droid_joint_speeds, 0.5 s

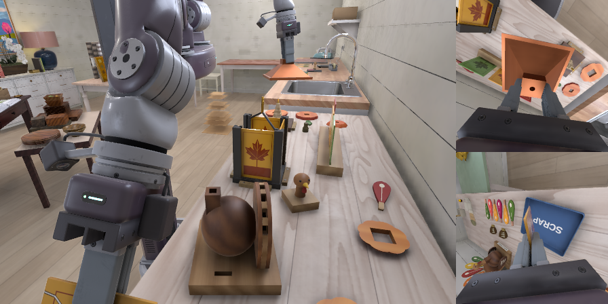R joints 76 50 33 56 -60 20 -19, 144 -782 185, -17 -54 -83, -1 84 -54, 8. L joints -17 10 27 107 -1 29 25, 414 79 314, 14 -3 -99, -12 99 -5, 41. Torso joints 819. Base. Camera 275 -907 406, -8 90 -43, 100 8 -3

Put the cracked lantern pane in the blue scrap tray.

[0.05, 0.45, -0.19, -0.42, 0.10, -0.10, 0.11, 1.00, 0.01, 0.00, 0.00, 0.00, 0.00, 0.00, -0.01, 0.67, 0.000, 0.000, 0.000, 0.000]
